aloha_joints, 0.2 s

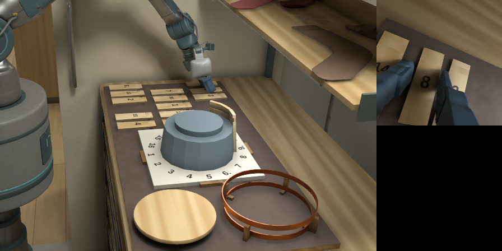R joints -30 57 83 -44 26 -121, 697 299 35, 46 -8 -88, 12 -98 16, 42. Torso joints 247. Base. Camera 347 -1234 701, 16 87 -46, 99 -15 5
[-0.524, 0.987, 1.440, -0.775, 0.446, -2.113, 0.46, 0.247, 0.000, 0.000, 0.000]

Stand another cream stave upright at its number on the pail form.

[-0.526, 0.996, 1.434, -0.773, 0.454, -2.117, 0.31, 0.247, 0.000, 0.000, 0.000]
